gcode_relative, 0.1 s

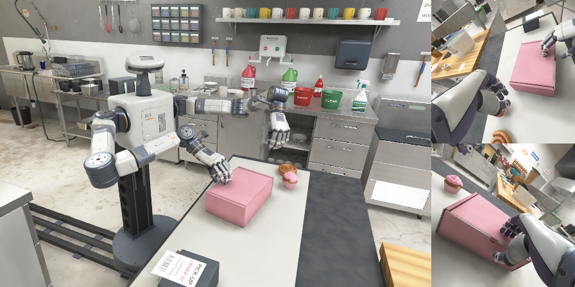R 601 -65 960, 34 6 -94, 93 10 35, 46, tips 15 16 124, 21 77 125, 4 76 125, -12 78 122, -28 80 109. L 680 161 1056, -10 -10 -99, -72 70 0, 7, tips 15 -35 125, 21 -59 125, 4 -55 125, -12 -53 122, -28 -56 109. Camera 1129 -774 1484, -57 72 -39, 77 63 3

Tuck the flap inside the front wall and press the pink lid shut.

T1 G91 G1 X0.0 Y0.0 Z0.0 A0.0 B0.0 C0.0 S44.5
T2 G91 G1 X0.0 Y0.0 Z0.0 A0.0 B0.0 C0.0 S0.0
T2 M100 (thumb) 0.0 -1.5 0.0
T2 M100 (index) 0.0 1.7 0.0
